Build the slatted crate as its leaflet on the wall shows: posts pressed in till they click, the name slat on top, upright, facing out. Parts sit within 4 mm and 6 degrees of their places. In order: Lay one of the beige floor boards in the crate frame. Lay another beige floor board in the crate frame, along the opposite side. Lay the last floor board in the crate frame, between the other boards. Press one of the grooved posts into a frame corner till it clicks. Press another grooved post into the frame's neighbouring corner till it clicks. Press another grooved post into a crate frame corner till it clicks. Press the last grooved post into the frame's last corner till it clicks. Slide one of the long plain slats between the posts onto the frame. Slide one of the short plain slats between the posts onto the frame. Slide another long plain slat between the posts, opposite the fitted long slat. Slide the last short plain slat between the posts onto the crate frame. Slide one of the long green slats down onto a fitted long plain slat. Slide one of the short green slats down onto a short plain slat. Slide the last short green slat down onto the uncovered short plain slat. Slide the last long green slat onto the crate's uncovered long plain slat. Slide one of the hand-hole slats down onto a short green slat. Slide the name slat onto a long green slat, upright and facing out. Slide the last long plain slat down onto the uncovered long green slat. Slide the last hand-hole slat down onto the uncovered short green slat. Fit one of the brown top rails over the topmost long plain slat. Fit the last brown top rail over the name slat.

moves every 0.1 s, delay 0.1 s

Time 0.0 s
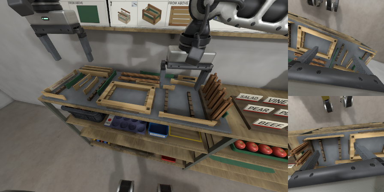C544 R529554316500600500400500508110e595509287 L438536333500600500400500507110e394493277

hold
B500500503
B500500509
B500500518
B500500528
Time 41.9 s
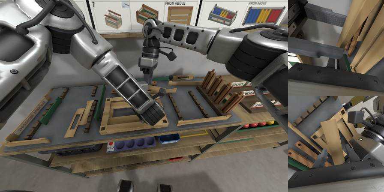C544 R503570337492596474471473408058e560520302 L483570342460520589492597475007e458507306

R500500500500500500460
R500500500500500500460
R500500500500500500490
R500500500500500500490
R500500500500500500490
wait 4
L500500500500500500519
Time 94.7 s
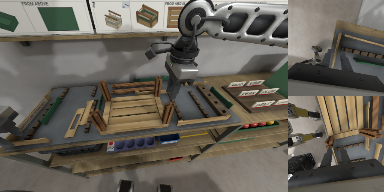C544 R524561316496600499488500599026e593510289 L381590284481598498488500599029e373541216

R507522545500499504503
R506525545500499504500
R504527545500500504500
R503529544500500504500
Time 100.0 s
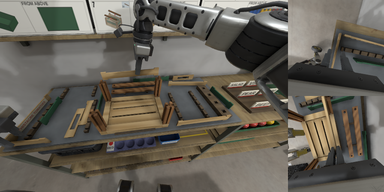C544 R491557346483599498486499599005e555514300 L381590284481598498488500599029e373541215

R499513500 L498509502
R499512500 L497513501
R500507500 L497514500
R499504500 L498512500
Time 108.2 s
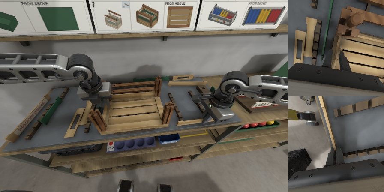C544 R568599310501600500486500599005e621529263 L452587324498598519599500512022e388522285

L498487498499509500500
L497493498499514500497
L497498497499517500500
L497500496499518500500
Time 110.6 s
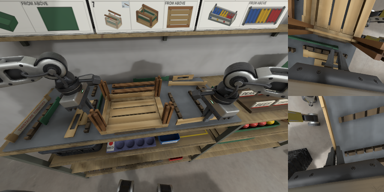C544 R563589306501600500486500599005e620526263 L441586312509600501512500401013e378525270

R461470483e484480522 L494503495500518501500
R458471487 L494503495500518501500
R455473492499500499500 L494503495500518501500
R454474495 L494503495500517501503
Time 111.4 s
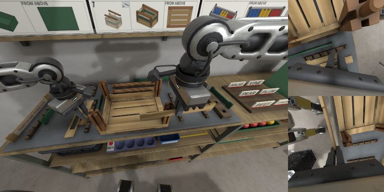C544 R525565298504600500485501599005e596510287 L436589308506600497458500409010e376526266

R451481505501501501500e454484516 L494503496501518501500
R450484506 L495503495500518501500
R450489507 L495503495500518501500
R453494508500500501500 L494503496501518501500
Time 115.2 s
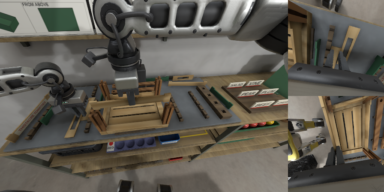C544 R489559303503600501487499599005e560503297 L426594317500600500401500486015e376528266

L493501553500500500515e519496532
L494504550e520499530
L494506544e520500527
L496510528
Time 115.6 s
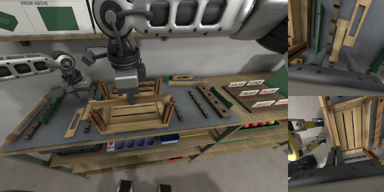C544 R490558303503600501487500599005e560503297 L423594339501600499401501486060e384526280

L498512514
L499508505
L499503501
hold
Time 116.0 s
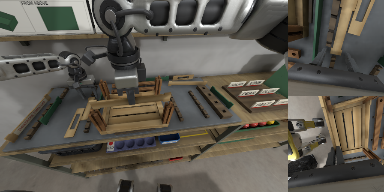C544 R489558303503600501487500599005e560503297 L422598347500600499401500486060e389527286

hold
R500508501499500500500 L499504501
R500515501 L499507501501500501500
R500514500499500500500 L500509501
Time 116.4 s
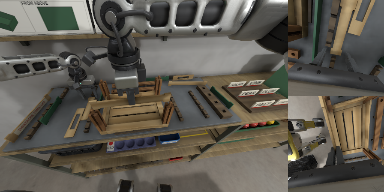C544 R489559303503600500487500599005e560504298 L422599348500600500401500486060e388527286

R499508499 L500509500500500500460
R498504500 L500505500500500500460
R498503500 L500501500500500500460
R500504500 L500500500500500500490
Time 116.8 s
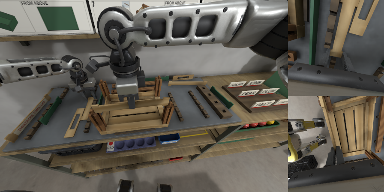C544 R489564303503600499487501599005e560506298 L421602348500600500401500486037e389528286

R500505500500500502500 L500500500500500500490
R500504500 L500500500500500500490
hold
hold
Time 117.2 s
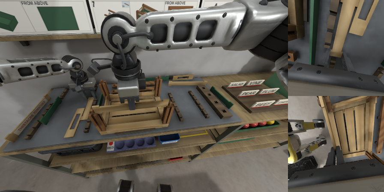C544 R489565303501600499487501599005e560507299 L421602348499600500401499486037e389528286

hold
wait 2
R500507500
R500516500
R500525500
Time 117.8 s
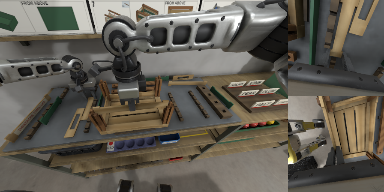C544 R489568303501600499487501599005e560508299 L422602348499600500401500486037e389528286

R500530500
R500533500
R500533500
R500531500e498513503
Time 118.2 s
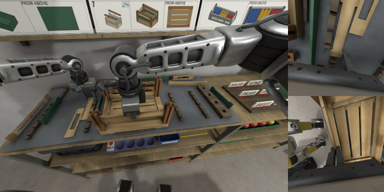C544 R489581303501600499487501599005e560514300 L422602348499600500401500486037e389528286

R501528500e498510502
R501520500
R500511500500500500517
R500504500
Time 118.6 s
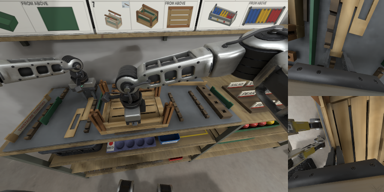C544 R489592303501600499487501599005e559520301 L421602348499600500401499486037e389528286

hold
hold
R500499500
R500492500
R500483500
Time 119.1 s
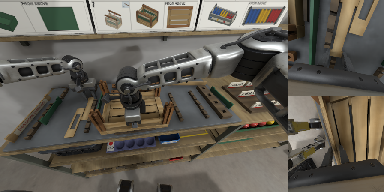C544 R489592303501600499487501599022e559520302 L422602348499600500401500486037e389528286

R500477501501498500500
R500475502502495501500
R501477504503490501500
R502481506504485501500
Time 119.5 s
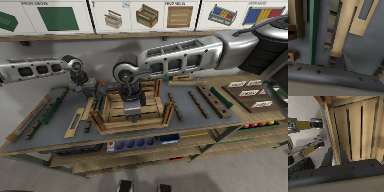C544 R489582303500600501481499598022e560515301 L422602348499600500401500486037e389528286

R502485507505483501500
R502486507506483502500 L500499500
R502486507506483503500 L500494500
R501486508505483503500 L502486499500500498500
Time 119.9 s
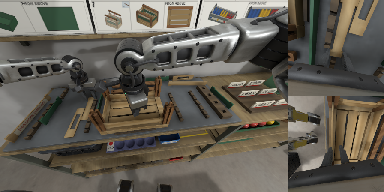C544 R490575306496599509457490590022e563512300 L421602348499600500401499486037e389528286

R501486508505482503500 L506475497501500494500
R501485508505482503500 L509466495502500491500
R502484508505483504500 L514459492502500487500
R502484508504483504500 L518456491502501484500
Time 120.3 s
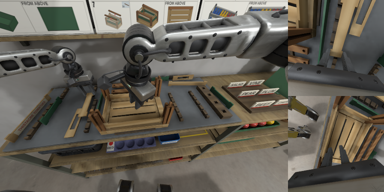C544 R491568310488598515435481574022e569510298 L425589346510599503402510486037e386526283

R501485508504482504500 L523456492502501483500
R501485508504482505500 L527457493501500483500
R502485507503483505500 L532459494501500483500
R501485507503483505503 L536462494502500483500e498494496
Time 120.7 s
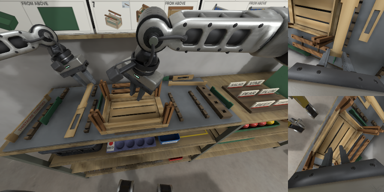C544 R491561314476596516420472552022e575511297 L436570343535593506407536487037e382524277

R501486507502483505500 L540468494502501483500e500495499
R501486506502482505500 L543474494502501483500e501498501
R500486506502482506500 L546482494502500482500
R500487506502483506500 L548488493502500482500
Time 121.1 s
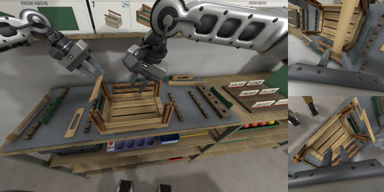C544 R492555316465593511411463528025e580513296 L454556340558581508420558490037e382522276

R501489505501483506500 L547495493502500483500
R501489504501482506500 L546499493502500483500
R499491503500483506500 L542502493502500483500
R498494503500484505500 L537503494502500484500e504510506
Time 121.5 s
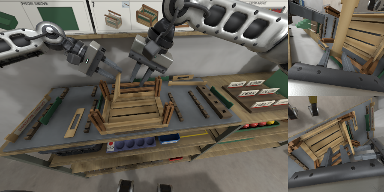C544 R492550318455589502411455503025e583518296 L475554337577563510437578492037e383525279

R497499502500488504500 L527503496502500488500
R496503501500493503500 L516502497501500493500
R496503500500496501500 L507501498
L502501500500500499500
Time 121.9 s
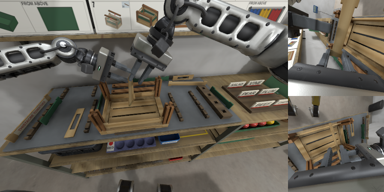C544 R491549319450586494414450489025e583522296 L485555335586550512450586493037e384529281

hold
hold
R499504500
R497508500501500499500
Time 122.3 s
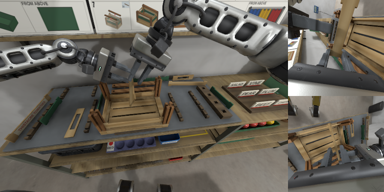C544 R490550319450587494414450488025e582522297 L485555335586550512450587493037e384529281

R495511499
R494512499
R494511499
R495508499
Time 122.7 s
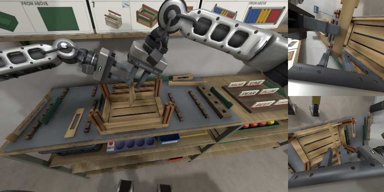C544 R488555319451587494414451488025e581523297 L485555335586550512450587493037e384529281

R497505500
hold
hold
R501500500500500500475
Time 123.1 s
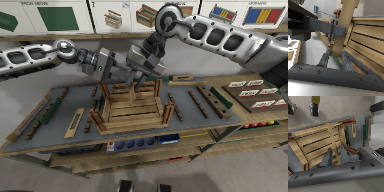C544 R487556319451587494414451488025e580525298 L485555335586550512450587493037e384529281

hold
hold
R500500500
hold
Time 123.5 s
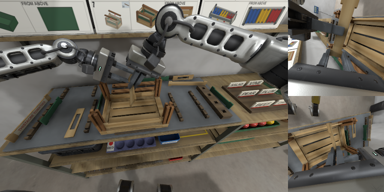C544 R487556319451587494414451488005e580525298 L485555335586550511451587493037e384529281

hold
L499500500500500500519
hold
L500500500
hold
